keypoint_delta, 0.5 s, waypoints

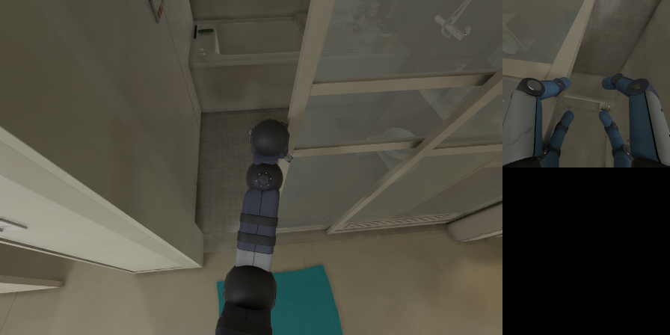R 56 495 397, 9 81 58, -81 -28 51, 70, tips 0 -43 147, 43 0 146, 0 43 146, -43 1 146. Base. Camera 1506, 0 84 54, 100 0 0

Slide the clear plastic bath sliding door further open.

R466503451522513483468488518t500481500i519500500m500519500r480499500
